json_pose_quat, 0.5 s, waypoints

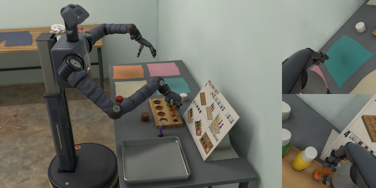R 657 -134 79, 0 0 -100, 99 14 0, 12, tips 15 32 124, 24 59 125, 6 59 125, -10 43 56, -22 42 51. L 489 310 242, 0 0 -100, -100 8 0, 96, tips 15 12 123, 21 -106 124, 4 -106 125, -13 -107 122, -28 -104 102. Base. Camera 473 -1658 1070, -1 86 -50, 100 1 -1
{"right": {"position": [0.657, -0.134, 0.079], "rotation": [0.001, 0.656, 0.755, 0.001], "gripper": 0.012, "thumb": [0.015, 0.032, 0.124], "index": [0.024, 0.059, 0.125], "middle": [0.006, 0.059, 0.125], "ring": [-0.010, 0.043, 0.056], "little": [-0.022, 0.042, 0.051]}, "left": {"position": [0.489, 0.310, 0.242], "rotation": [0.000, 0.677, -0.736, -0.001], "gripper": 0.096, "thumb": [0.015, 0.012, 0.123], "index": [0.021, -0.106, 0.124], "middle": [0.004, -0.106, 0.125], "ring": [-0.013, -0.107, 0.122], "little": [-0.028, -0.104, 0.102]}, "base": [0.000, 0.000, 0.000]}

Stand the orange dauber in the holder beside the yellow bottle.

{"right": {"position": [0.657, -0.133, 0.079], "gripper": 0.021, "thumb": [0.015, 0.027, 0.124], "index": [0.024, 0.065, 0.126], "middle": [0.006, 0.064, 0.125], "ring": [-0.010, 0.044, 0.055]}}
